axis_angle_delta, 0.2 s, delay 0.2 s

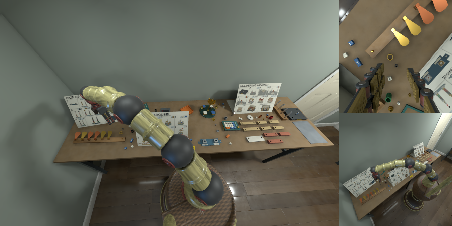R 680 422 208, 0 -2 -100, 87 48 -1, 45. Base. Camera 50 170 937, 57 -23 -79, -36 -93 1

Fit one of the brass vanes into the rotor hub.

position: -4.4 7.1 -3.4; rotation: 0.01 0.01 1.00 30.1
base: 0.0 0.0 0.0
